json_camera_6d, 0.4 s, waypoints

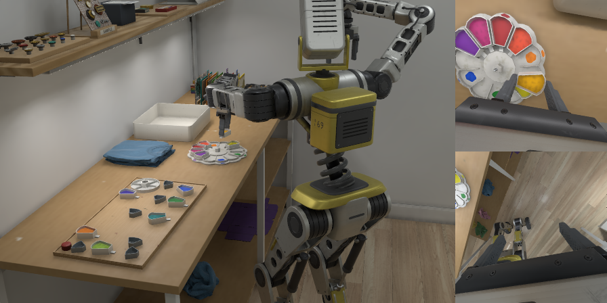R 434 -355 2098, 2 93 36, 88 -19 43, 110. L -14 -88 2260, -10 91 40, 33 -35 88, 55. Base. Camera 1588, -2 -93 -36
{"right": {"position": [0.434, -0.355, 2.098], "rotation": [-0.467, -0.309, 0.828, 0.884, -0.186, 0.429], "gripper": 0.110}, "left": {"position": [-0.014, -0.088, 2.260], "rotation": [-0.938, -0.221, 0.266, 0.331, -0.349, 0.877], "gripper": 0.055}, "base": [0.000, 0.000, 0.000]}

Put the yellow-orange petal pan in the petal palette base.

{"right": {"position": [0.434, -0.355, 2.098], "rotation": [-0.467, -0.309, 0.828, 0.884, -0.186, 0.429], "gripper": 0.110}, "left": {"position": [-0.015, -0.083, 2.262], "rotation": [-0.939, -0.218, 0.265, 0.329, -0.345, 0.879], "gripper": 0.050}, "base": [0.000, 0.000, 0.000]}
